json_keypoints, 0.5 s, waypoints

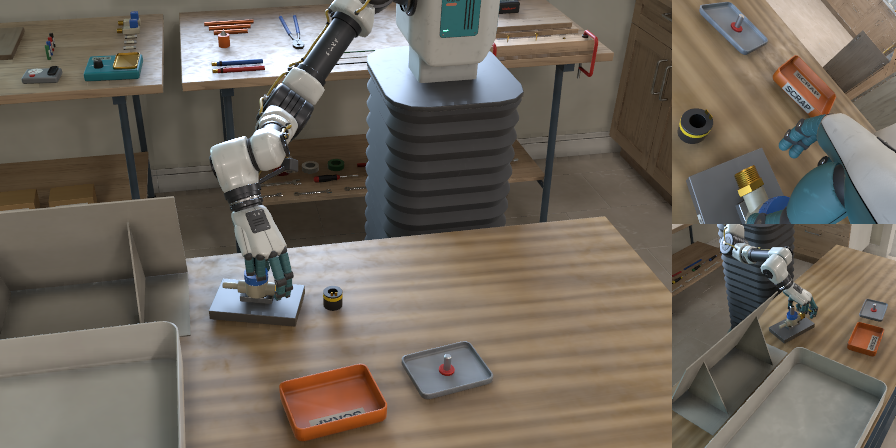R 538 -472 80, 0 1 -100, 95 32 0, 72, tips 23 3 125, 23 90 125, 6 90 125, -10 40 66, -21 39 60. Base. Camera 1708 -554 945, -83 14 -54, 17 99 0
{"arm": {"points": [538.0, -472.8, 200.0, 494.6, -487.1, 79.9, 581.2, -457.3, 80.0], "thumb": [22.8, 3.3, 124.7], "index": [23.3, 90.1, 125.1], "middle": [6.4, 89.7, 125.5], "ring": [-9.7, 39.9, 66.3], "little": [-20.9, 38.8, 59.6]}, "base": [0.0, 0.0, 0.000]}

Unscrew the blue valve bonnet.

{"arm": {"points": [547.1, -502.5, 200.8, 509.2, -514.7, 80.7, 585.8, -491.5, 80.9], "thumb": [7.0, 7.3, 123.8], "index": [23.7, 90.3, 125.4], "middle": [6.4, 89.9, 125.5], "ring": [-9.8, 39.7, 66.3], "little": [-20.7, 38.8, 59.5]}, "base": [-0.1, -0.1, -0.001]}
